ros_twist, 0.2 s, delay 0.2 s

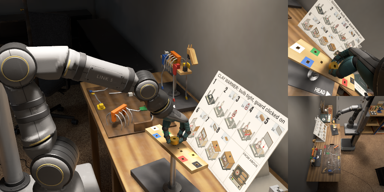R 400 35 209, -5 2 -100, 100 -2 -5, 19, tips 11 23 104, 20 54 106, 5 56 105. Base. Camera 39 -729 761, 30 85 -44, 94 -33 0

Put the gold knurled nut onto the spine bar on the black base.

twist: {linear: {x: 0.001, y: -0.001, z: 0.003}, angular: {x: -0.11, y: 0.01, z: -1.96}}
gripper: {position: 0.004}
thumb: {thumb_x: 0.000, thumb_y: 0.000, thumb_z: 0.000}
index: {index_x: 0.000, index_y: 0.000, index_z: 0.000}
middle: {middle_x: 0.000, middle_y: 0.000, middle_z: 0.000}
cmd_vel: {linear: {x: 0.000, y: 0.000}, angular: {z: 0.00}}
